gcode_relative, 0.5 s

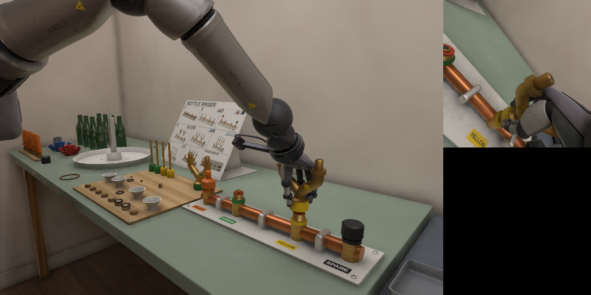R 505 -467 86, -1 -3 -100, 100 -4 -1, 28, tips 13 19 104, 18 57 105, 4 62 105, -10 56 102. Base. Camera -16 -775 318, 69 70 -20, 71 -71 -1

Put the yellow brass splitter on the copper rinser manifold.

G91 G1 X0.0 Y0.0 Z-16.2 A0.0 B0.0 C0.0 S12.8
M100 (index) -1.1 0.1 -0.6
